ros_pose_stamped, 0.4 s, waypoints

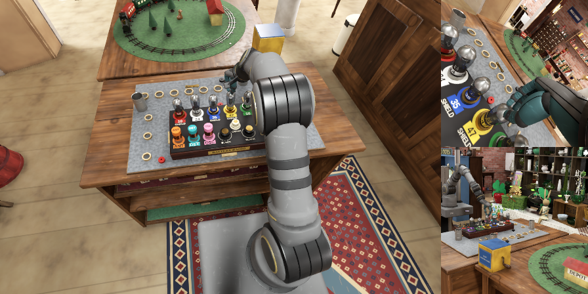R 629 15 168, 3 0 -100, 97 25 2, 9, tips 13 29 104, 18 50 106, 3 51 104. Base. Head -9 56. Camera 9 148 725, 55 -8 -83, -15 -99 0
pose: {position: {x: 0.6291, y: 0.0147, z: 0.1679}, orientation: {x: 0.612, y: 0.791, z: 0.007, w: 0.011}}
gripper: {position: 0.0092}
thumb: {thumb_x: 0.0126, thumb_y: 0.0287, thumb_z: 0.1038}
index: {index_x: 0.0180, index_y: 0.0500, index_z: 0.1056}
middle: {middle_x: 0.0031, middle_y: 0.0508, middle_z: 0.1036}
base: {forward: 0.0000, left: 0.0000, turn_left: 0.000}
head: {pan: -0.150, tilt: 0.980}

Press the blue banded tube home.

pose: {position: {x: 0.6288, y: 0.0681, z: 0.1849}, orientation: {x: 0.608, y: 0.794, z: 0.003, w: 0.003}}
gripper: {position: 0.0015}
thumb: {thumb_x: 0.0131, thumb_y: 0.0320, thumb_z: 0.1031}
index: {index_x: 0.0177, index_y: 0.0476, index_z: 0.1044}
middle: {middle_x: 0.0031, middle_y: 0.0506, middle_z: 0.1044}
base: {forward: 0.0001, left: -0.0001, turn_left: 0.000}
